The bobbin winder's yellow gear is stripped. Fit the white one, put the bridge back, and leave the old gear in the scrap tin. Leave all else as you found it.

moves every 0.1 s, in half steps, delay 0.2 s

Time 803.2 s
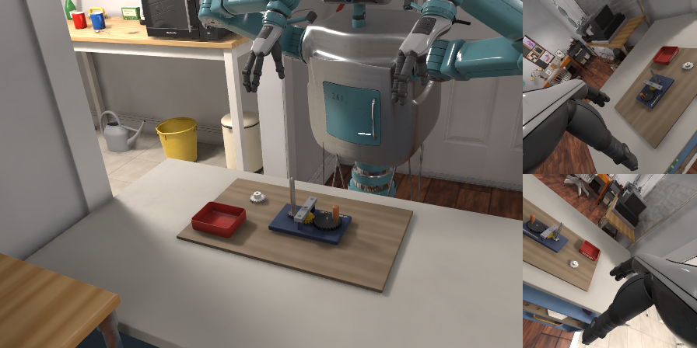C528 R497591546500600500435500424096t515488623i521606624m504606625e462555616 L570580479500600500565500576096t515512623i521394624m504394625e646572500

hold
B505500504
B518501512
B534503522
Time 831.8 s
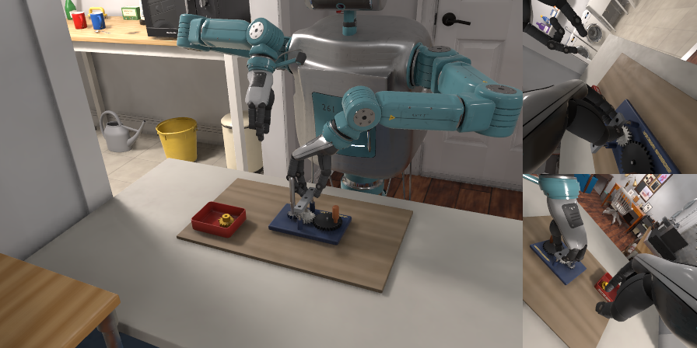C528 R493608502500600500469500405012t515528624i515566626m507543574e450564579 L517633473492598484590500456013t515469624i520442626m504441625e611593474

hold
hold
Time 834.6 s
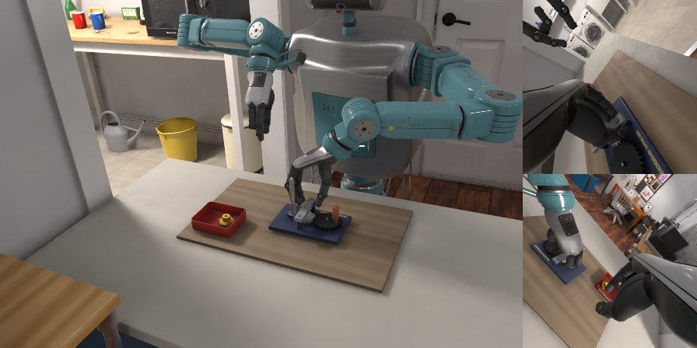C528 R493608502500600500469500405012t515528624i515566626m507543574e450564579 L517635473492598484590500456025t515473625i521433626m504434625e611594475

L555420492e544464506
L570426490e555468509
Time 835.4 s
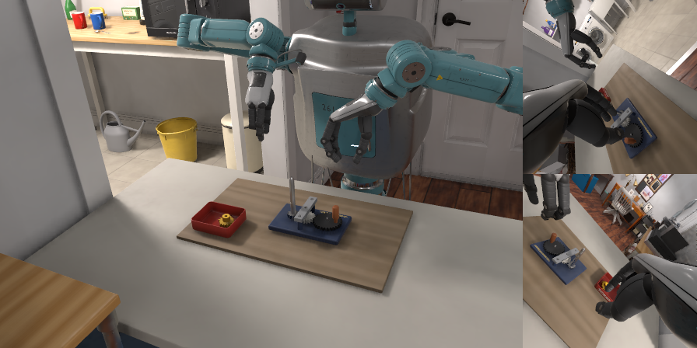C528 R493608502500600500469500405012t515528624i515566626m507543574e450564579 L538610470492598484590500456025t515473625i521433626m504434625e628585478

hold
hold
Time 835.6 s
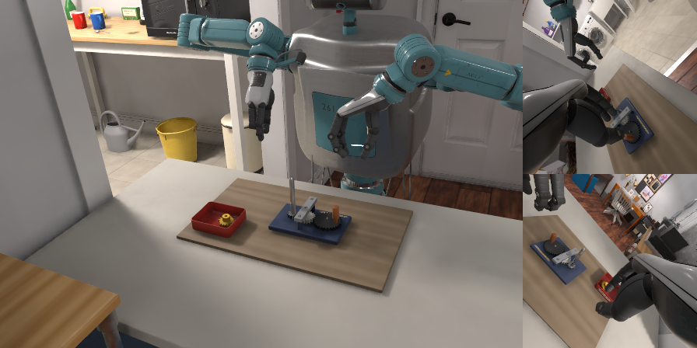C528 R493608502500600500469500405012t515528624i515566626m507543574e450564579 L541608469492598484590500456025t515473625i521433626m504434625e630584478

hold
hold
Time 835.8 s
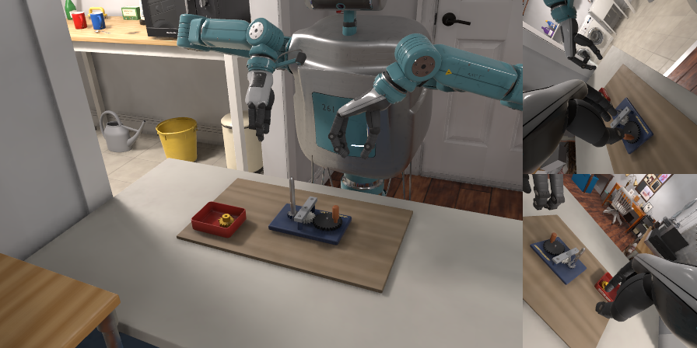C528 R493608502500600500469500405012t515528624i515566626m507543574e449565579 L540608469492598484590500456025t515473625i521433626m504434625e629585478

hold
hold
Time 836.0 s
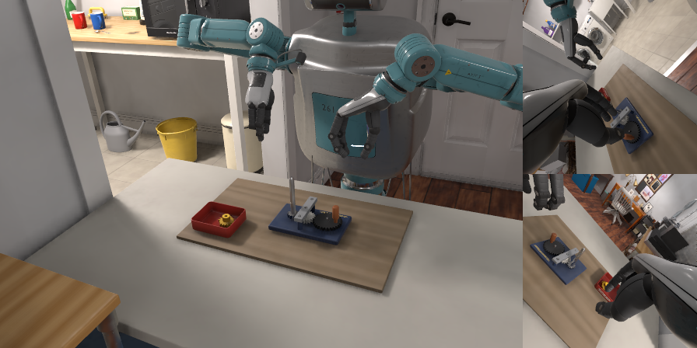C528 R493608502500600500469500405012t515528624i515566626m507543574e450564579 L540608469492598484590500456025t515473625i521433626m504434625e629584478

hold
hold
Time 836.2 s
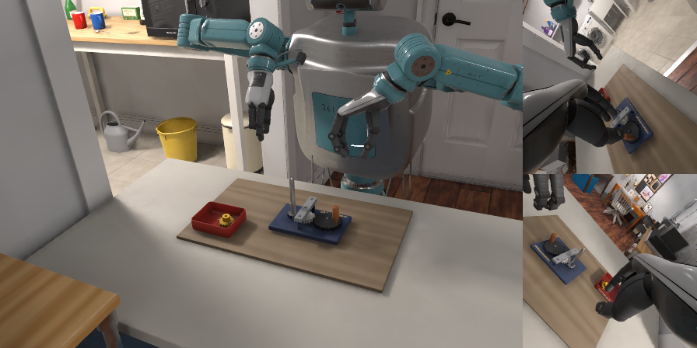C528 R493608502500600500469500405012t515528624i515566626m507543574e450564579 L540608469492598484590500456025t515473625i521433626m504434625e629584478

hold
hold
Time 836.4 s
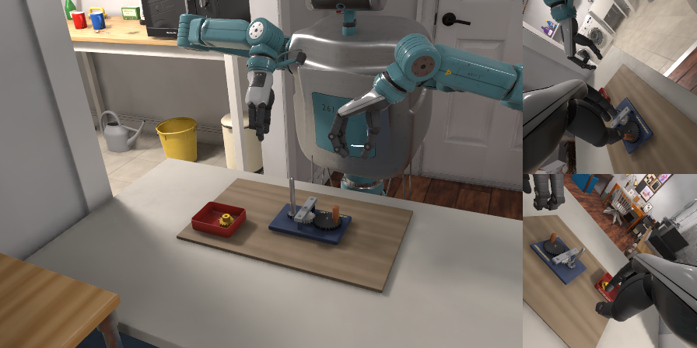C528 R493608502500600500469500405012t515528624i515566626m507543574e450564579 L540608469492598484590500456025t515473625i521433626m504434625e629584478

hold
hold
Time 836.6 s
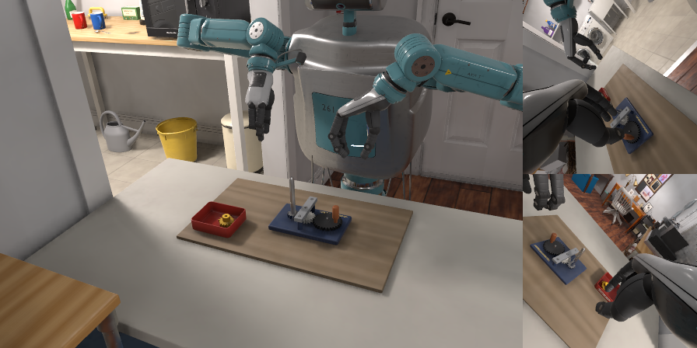C528 R493608502500600500469500405012t515528624i515566626m507543574e450564579 L540608469492598484590500456025t515473625i521433626m504434625e629584478

done
